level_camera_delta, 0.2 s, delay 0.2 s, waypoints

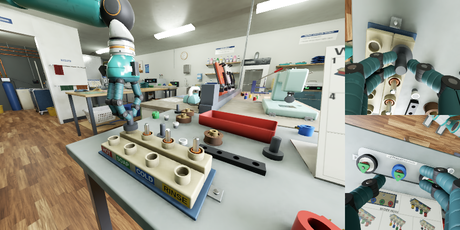R 384 -56 -133, 1 100 1, -96 0 27, 49, tips 0 -34 146, 12 33 147, -12 33 147. L -123 87 317, 1 100 0, 41 0 91, 14, tips 0 15 144, 12 -16 146, -12 -16 146. Base. Camera 186, 0 28 96, 100 0 0

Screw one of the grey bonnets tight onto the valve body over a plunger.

R500500500501500500499t500499500i500500500m500500500 L500500500499401500503t500503501i500500500m500499500 B500500500
